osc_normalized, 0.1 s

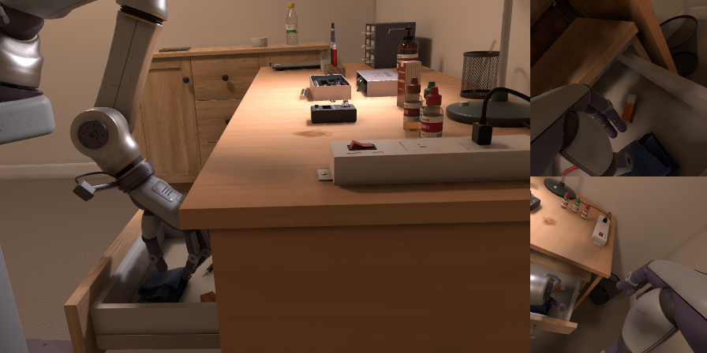R 468 112 964, -1 0 -100, 80 60 -1, 106, tips 16 -12 136, 28 115 137, 5 116 138, -18 116 134. L 476 336 561, -11 -2 -99, -70 -71 9, 30, tips 17 -29 137, 25 -74 138, 5 -75 138, -14 -75 134. Camera 1140 126 942, -81 48 -32, 52 85 -5

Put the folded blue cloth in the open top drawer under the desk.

[0.000, 0.000, 0.000, 0.000, 0.000, 0.000, -1.00, 0.000, 0.000, 0.000, 0.000, 0.000, 0.000, 0.000, 0.000, 0.000, 0.000, 0.000, 0.000, -0.001, 0.000, -0.043, 0.015, -0.014, 0.007, 0.51, 0.000, 0.000, 0.000, -0.001, 0.006, -0.001, 0.000, 0.000, 0.000, 0.000, 0.000, 0.000]
